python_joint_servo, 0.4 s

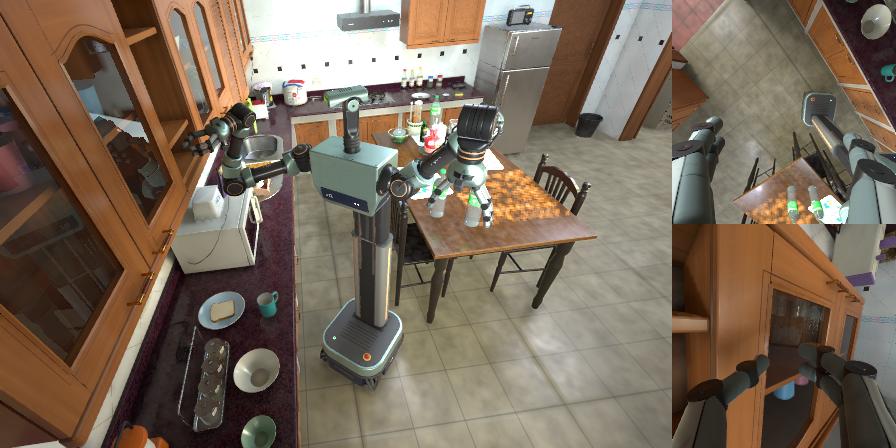R joints 71 40 130 38 -111 -74, 504 -342 821, 99 -6 -14, 4 99 -15, 31, tips 0 -25 145, 12 24 147, -12 24 147. L joints 15 138 83 137 -111 85, 324 498 749, 0 0 -100, 0 -100 0, 126, tips 0 75 145, 12 -74 147, -12 -74 147. Torso joints 886. Camera 1044 650 1256, -63 -48 -61, -57 82 -6
right.servo_j([1.234, 0.692, 2.263, 0.665, -1.936, -1.285])
right.gripper.move(0.031)
right.move_thumb(0.000, -0.025, 0.145)
right.move_index(0.012, 0.024, 0.147)
right.move_middle(-0.012, 0.024, 0.147)
left.servo_j([0.268, 2.409, 1.449, 2.384, -1.929, 1.484])
left.gripper.move(0.126)
left.move_thumb(0.000, 0.075, 0.145)
left.move_index(0.012, -0.074, 0.147)
left.move_middle(-0.012, -0.074, 0.147)
torso.move(0.886)

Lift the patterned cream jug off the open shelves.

right.servo_j([1.469, 0.772, 2.067, 0.721, -1.942, -1.411])
right.gripper.move(0.032)
right.move_thumb(0.000, -0.026, 0.146)
left.servo_j([0.266, 2.410, 1.448, 2.384, -1.928, 1.483])
